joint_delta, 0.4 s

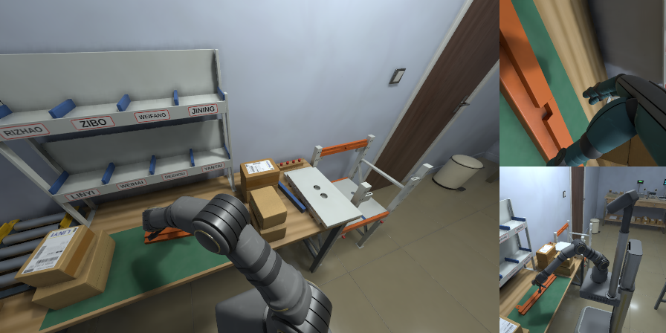R joints -39 39 5 89 -55 58 69, 484 229 85, -9 -45 -89, 100 -6 -7, 81, tips 13 -10 103, 18 89 104, 3 90 105. Torso joints 527. Base. Camera 21 132 711, 73 -26 -63, -33 -94 0

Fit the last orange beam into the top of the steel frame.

R481519484494484473597500t500500500i500500500m500500499 B500500500
